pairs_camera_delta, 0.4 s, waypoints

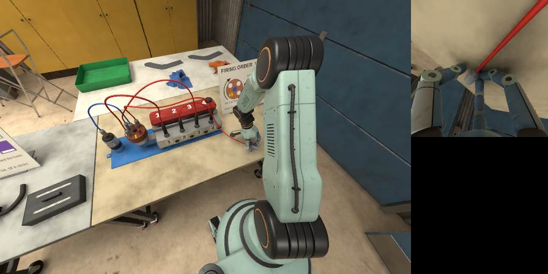R 276 45 802, 39 69 61, 49 -72 50, 24, tips 0 -36 147, 8 6 145, -12 7 147. Base. Head -20 55. Camera 697, 0 -57 -82

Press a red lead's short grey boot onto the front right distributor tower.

position x=+0 y=+1 z=+1 rotation rx=+0.1 ry=+0.0 rz=-0.1 grip=-20 thumb thumb_x=+0 thumb_y=+13 thumb_z=+2 index index_x=-10 index_y=-10 index_z=-7 middle middle_x=+14 middle_y=-8 middle_z=-9
